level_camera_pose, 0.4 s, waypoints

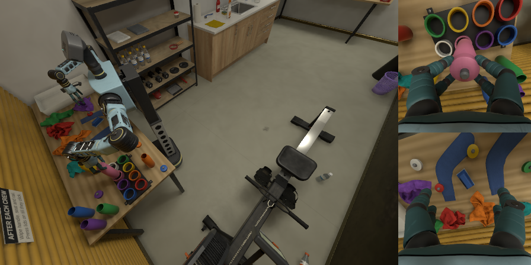R -1027 776 893, 0 100 0, 54 0 -84, 112, tips 19 -66 131, 19 66 131, -19 66 131, -19 -66 131. L -653 823 321, 0 100 0, 54 -1 -84, 34, tips 20 24 130, 19 -25 130, -19 -24 130, -19 24 130. Base. Camera 1869, -4 83 56, 100 5 0
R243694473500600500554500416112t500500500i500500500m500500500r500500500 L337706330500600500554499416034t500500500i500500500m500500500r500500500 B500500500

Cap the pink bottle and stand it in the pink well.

L336714331500600499554499416018t498473489i500542477m500540477r500459478
